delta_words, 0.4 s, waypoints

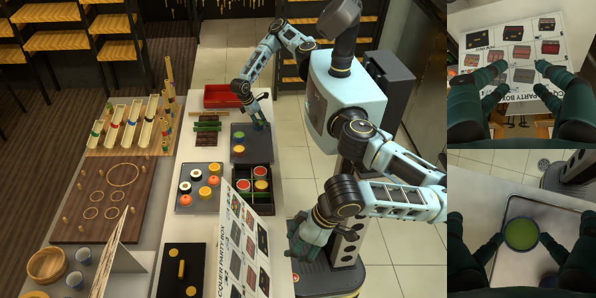R 120 1048 1323, 41 91 9, 23 0 -97, 112, tips 18 -79 124, 19 80 124, -19 33 131, -19 -32 131. L 139 777 486, -33 94 8, -24 0 -97, 34, tips 19 25 131, 19 -25 131, -19 -25 131, -19 25 131. Base. Camera 1898, -3 68 73, 100 5 0

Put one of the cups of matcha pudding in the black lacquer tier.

R left 6 up 23 near 18 ccw 8t500500500m500495499r500505499 L right 0 open 1t500500500i500500500m500500500r500500500 B500500500
